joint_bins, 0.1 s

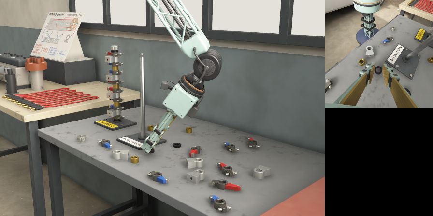R joints 49 67 78 7 70 7, 541 -530 763, -28 50 -82, 87 49 0, 30. Torso joints 161. Camera -299 -1497 1227, 66 71 -26, 73 -68 -1

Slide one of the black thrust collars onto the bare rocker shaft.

128 124 129 128 131 128 30 128
